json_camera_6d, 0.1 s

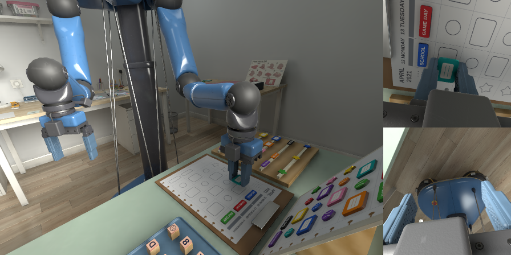R -332 78 517, 5 93 37, -100 3 6, 94. L 131 139 498, 6 93 37, -67 -24 70, 27. Base. Camera 362, -5 -93 -37
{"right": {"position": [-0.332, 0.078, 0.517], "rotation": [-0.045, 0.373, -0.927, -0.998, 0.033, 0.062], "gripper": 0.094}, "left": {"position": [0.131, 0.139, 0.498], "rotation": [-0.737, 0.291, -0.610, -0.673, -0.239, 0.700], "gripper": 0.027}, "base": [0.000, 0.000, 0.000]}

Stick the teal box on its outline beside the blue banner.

{"right": {"position": [-0.332, 0.078, 0.518], "rotation": [-0.045, 0.373, -0.927, -0.998, 0.033, 0.062], "gripper": 0.094}, "left": {"position": [0.131, 0.140, 0.497], "rotation": [-0.738, 0.288, -0.611, -0.673, -0.235, 0.702], "gripper": 0.000}, "base": [0.000, 0.000, 0.000]}
